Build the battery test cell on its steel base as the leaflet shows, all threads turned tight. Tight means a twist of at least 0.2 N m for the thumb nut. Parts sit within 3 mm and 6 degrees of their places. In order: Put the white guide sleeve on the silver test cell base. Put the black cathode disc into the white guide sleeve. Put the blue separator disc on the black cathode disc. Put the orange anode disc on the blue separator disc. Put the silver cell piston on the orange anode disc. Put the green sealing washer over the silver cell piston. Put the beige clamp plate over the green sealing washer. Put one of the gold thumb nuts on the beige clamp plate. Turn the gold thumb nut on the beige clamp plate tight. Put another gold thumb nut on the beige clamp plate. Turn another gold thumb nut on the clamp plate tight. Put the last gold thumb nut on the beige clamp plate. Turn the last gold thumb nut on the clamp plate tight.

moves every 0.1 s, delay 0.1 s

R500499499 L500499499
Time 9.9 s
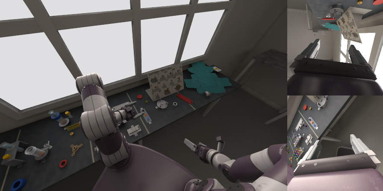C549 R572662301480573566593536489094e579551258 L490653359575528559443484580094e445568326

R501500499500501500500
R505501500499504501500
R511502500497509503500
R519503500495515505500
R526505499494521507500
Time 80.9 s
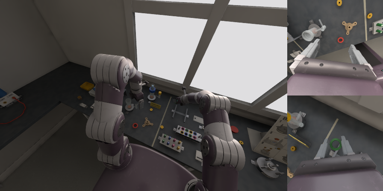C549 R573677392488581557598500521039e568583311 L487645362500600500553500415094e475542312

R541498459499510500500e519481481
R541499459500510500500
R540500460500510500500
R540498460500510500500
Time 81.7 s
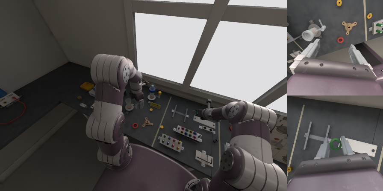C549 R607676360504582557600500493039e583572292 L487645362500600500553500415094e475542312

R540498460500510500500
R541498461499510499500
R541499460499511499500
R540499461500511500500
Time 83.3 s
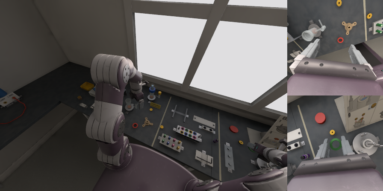C549 R675674295534582546580500440039e612571257 L487645363500600500553500415094e475542312

R539497461500510499500
R536498463499510499500
R533499466499509500500
R522503477500506500500
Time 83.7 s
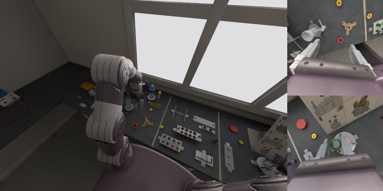C549 R691674279541582540570500429039e619574249 L487645363500600500553500415094e475542312

R511508489500503499500
R503510497
R499510499
R499505500
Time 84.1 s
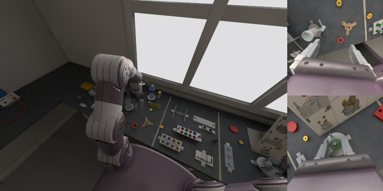C549 R695678274542582539568500426039e622579246 L486645363500600500553500415094e474542312

hold
hold
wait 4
R498498501
R497498501
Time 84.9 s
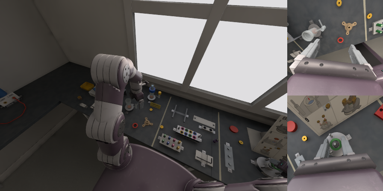C549 R695679275543582538568499426039e623580246 L487645363500600500553500415094e475542312

hold
hold
hold
R499504500
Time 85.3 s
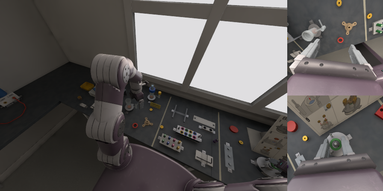C549 R695679275543582538568499426039e623580247 L487645363500600500553500415094e475542312

R500508501
R499510501
R499509500
R499507499
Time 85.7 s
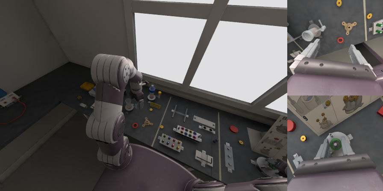C549 R695682275542582538568499426039e624583247 L487645363500600500553500415094e475542312

R499505499
R499503499
hold
hold
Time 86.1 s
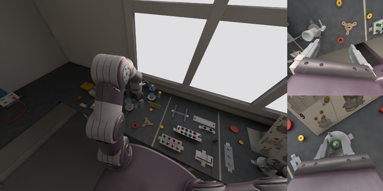C549 R695685275543582538568499426039e624585247 L487645363500600500553500415094e475542312

hold
hold
R498498500500500500506
hold
hold
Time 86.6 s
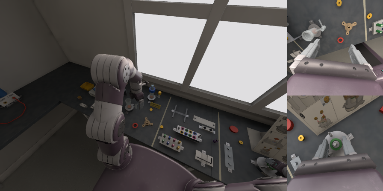C549 R695685275543582538568499426045e624585247 L487645363500600500553500415094e475542312

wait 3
R499491499
R499481499
R498470499499499500500
R497464500497497500500
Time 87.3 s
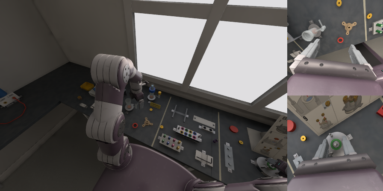C549 R695680275543582538568499426045e623582247 L486645363500600500553500415094e474542312

R493463501494491500500
R487468502491486501500
R479473504489484501500
R471478507489484501500
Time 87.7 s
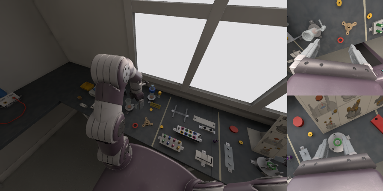C549 R692666276537586536577493437045e619571247 L487645363500600500553500415094e475542312

R463482511490483500500
R456487513491483501500
R451492515491483502500
R448496515491483502500
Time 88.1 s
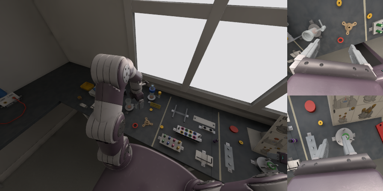C549 R677659281529590531590485458045e611560251 L487645363500600500553500415094e475542312

R447498515492482502500
R448499515492482502500
R449499515493481503500
R449499515493481503500
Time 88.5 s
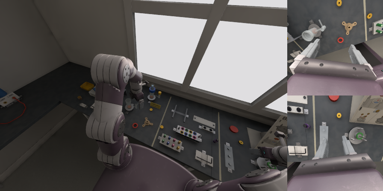C549 R656659287520594526597483484045e601553255 L487645363500600500553500415094e475542312

R449499515493481503500
R449499515494482503500
R449499515495482504500
R448499515495481504500
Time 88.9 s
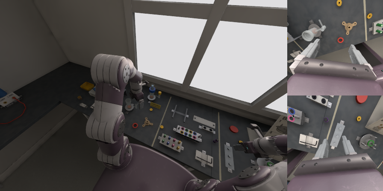C549 R635659294511597521598486511045e592548260 L487645363500600500553500415094e475542312

R448499514495481505500
R449499514496481505500
R450498515497481505500
R450498515497481505500
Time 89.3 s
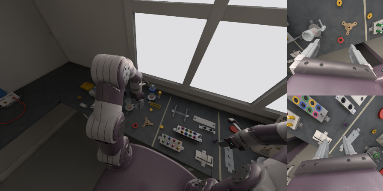C549 R614658300501599516592493538045e584545264 L487645363500600500553500415094e475542312

R450498515497481505500
R449498515498481505500
R449499515499481506500
R450498514499481506500
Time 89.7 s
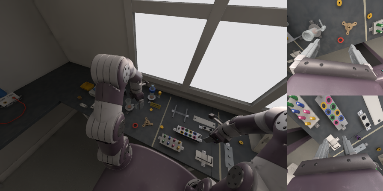C549 R593658307491599511579500561045e576543268 L487645362500600500553500415094e475542312

R450498515499481506500
R450498515500481507500
R450498515500481507500
R450498515501481507500
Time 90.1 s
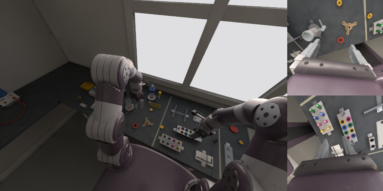C549 R573657313481598505559507580045e569543273 L487645362500600500553500415094e475542312

R450498515501481507500
R450498515502482508500
R450497515502482508500
R450497515502482508500
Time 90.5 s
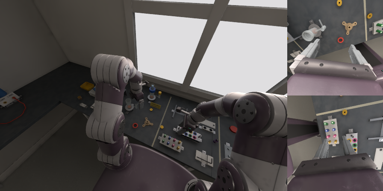C549 R552657320472596500535510593045e562545278 L487645362500600500553500415094e475542312

R449498516503483508500
R449499516503484508500
R448500516503484509500
R449502516504484509500
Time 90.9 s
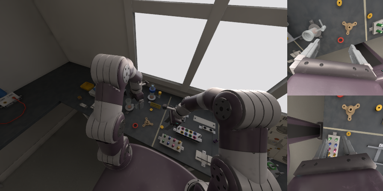C549 R531657327464593495511510599045e554548284 L487645362500600500553500415094e475542312

R456505513505484509500
R464508510505484509500
R477510506505485509500
R488510502504488508500
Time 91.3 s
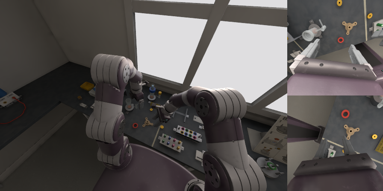C549 R514659332455589490487504599045e547554291 L487645362500600500553500415094e475542312

R495506500
R499501499501498502500
R500499499
hold
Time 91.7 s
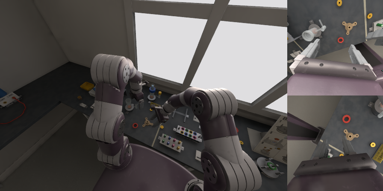C549 R512662332451586489478501598045e547558295 L487645362500600500553500415094e475542312

R500499499
R500496499e500494502 L500495499e500496501
R500489499e500487502 L500488499e500490500
R501481499e500481501 L501481498e500482501
R501475498e500476499 L501476498e500477501
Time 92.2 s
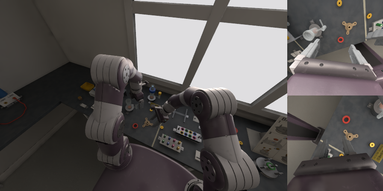C549 R512662332451586489478500598045e547558295 L487645362500600500553500415094e475542312

R500470498e500473498 L501471498e500474499
R500471499e500473498 L500471498e499475498
R500473499e500475499 L500473499e500476499
R501476498e500477500 L500475499e500477501
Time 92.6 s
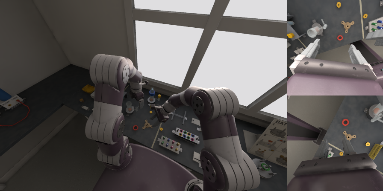C549 R512660332451586489479500598045e547557294 L487644362500600500553500415094e475542311

R501477499e500477500 L500477499e500477501
R501477499e500478501 L500477498e500477501
R500477499e500477501 L501476498e500477501
R500479498e500478502 L501478498e501478502
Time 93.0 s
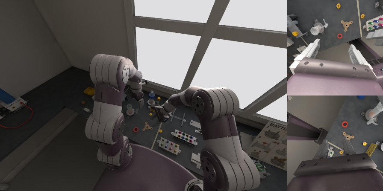C549 R512660332451586489478500598045e547557294 L487644362500600500553500415094e475542311

R500484498e500482503 L500484498e501481504
Re500491502 L500492499
hold
L501499499
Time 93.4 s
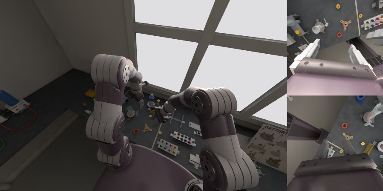C549 R512662332451586489478500598045e547558296 L487646362500600500553500415094e475542312

hold
hold
R499506502
R497515507
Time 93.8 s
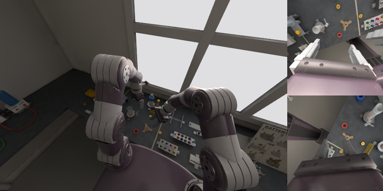C549 R512662332451586489478500598045e547558295 L487645362500600500553500415094e475542312

R494528513
R492537517501500500503
R491545519
R490548520
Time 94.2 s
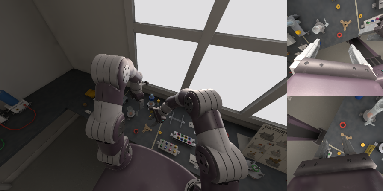C549 R509673338451586488478501598046e545567303 L487645363500600500553500415094e475542312

R491551519
R493551516
R495550513
R496547509
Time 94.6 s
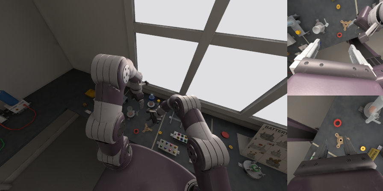C549 R506694345451586488478501598048e542587313 L487645362500600500553500415094e475542312

R498538505
R499527502
R500518500
R500512499
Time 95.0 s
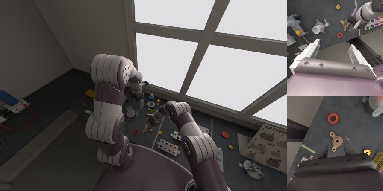C549 R504711348451586488478501598048e541603316 L487645362500600500553500415094e475542311

R501506499
hold
hold
hold
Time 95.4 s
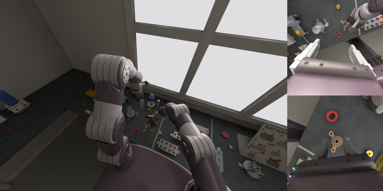C549 R504715348451587489478500598048e541607316 L487645362500600500553500415094e475542312

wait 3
R501500498
hold
hold
R501499498
hold
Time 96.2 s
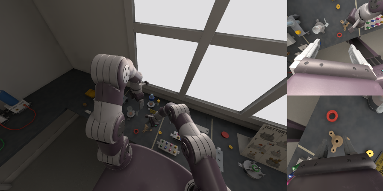C549 R505715348451587489478500598048e541607316 L487645362500600500553500415094e475542312

R500500499500500500488
R498504500
R496509501
R496515501
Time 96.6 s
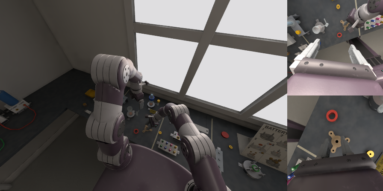C549 R504716348451587489478500598036e540608316 L487645362500600500553500415094e475542312

R498518500
R500515499
R501510499501500499500
R501505499
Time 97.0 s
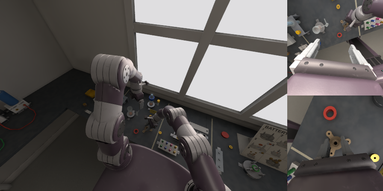C549 R503723349451587489478500598036e540615316 L487645362500600500553500415094e475542311

hold
hold
R500499499
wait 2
R501499499500500500483
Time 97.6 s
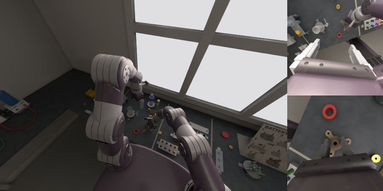C549 R503724349452587489478500598036e539616316 L487645362500600500553500415094e475542312

hold
hold
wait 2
R500499498500500501495
hold
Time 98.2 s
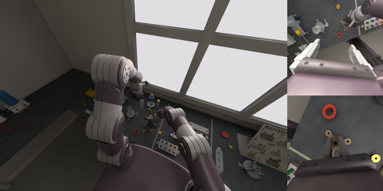C549 R503724349452587489478500598023e539616316 L487645362500600500553500415094e475542312

hold
hold
R500491499
R501482499500501499500
R503471498498506496500
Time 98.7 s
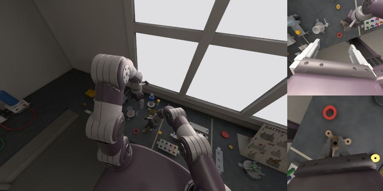C549 R503722349451587489478500598023e540615316 L487645362500600500553500415094e475542311

R506464496496512494500
R511462494495515493500
R517465492494516492500
R524471490494517492500
